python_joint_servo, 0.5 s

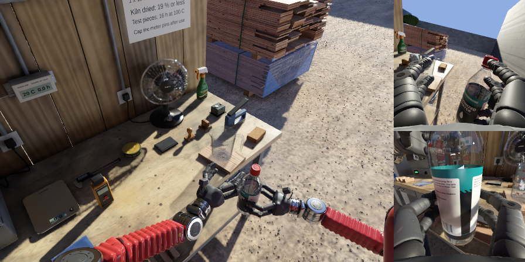R joints 38 19 -65 87 134 -19 -2, 490 164 1006, 23 97 0, 97 -23 -1, 64, tips 18 -42 146, 18 38 146, -18 39 146, -18 -41 146. L joints 64 85 -97 129 -86 -33 -104, 486 261 1143, 83 -55 8, -56 -80 21, 100, tips 18 58 146, 18 -58 147, -18 -58 147, -18 58 147. Torso joints 533. Camera -101 345 1822, 77 3 -64, 5 -100 0
right.servo_j([0.672, 0.329, -1.140, 1.523, 2.336, -0.339, -0.038])
right.gripper.move(0.064)
right.move_thumb(0.018, -0.042, 0.146)
right.move_index(0.018, 0.038, 0.146)
right.move_middle(-0.018, 0.039, 0.146)
right.move_ring(-0.018, -0.041, 0.146)
left.servo_j([1.125, 1.489, -1.699, 2.243, -1.497, -0.568, -1.816])
left.gripper.move(0.100)
left.move_thumb(0.018, 0.058, 0.146)
left.move_index(0.018, -0.058, 0.147)
left.move_middle(-0.018, -0.058, 0.147)
left.move_ring(-0.018, 0.058, 0.147)
torso.move(0.533)

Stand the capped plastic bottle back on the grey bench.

right.gripper.move(0.050)
right.move_thumb(0.018, -0.024, 0.144)
right.move_index(0.018, 0.010, 0.139)
right.move_middle(-0.018, 0.009, 0.139)
right.move_ring(-0.018, -0.010, 0.139)
left.servo_j([1.052, 1.428, -1.745, 2.184, -1.899, -0.524, -1.742])
left.move_index(0.018, -0.059, 0.147)
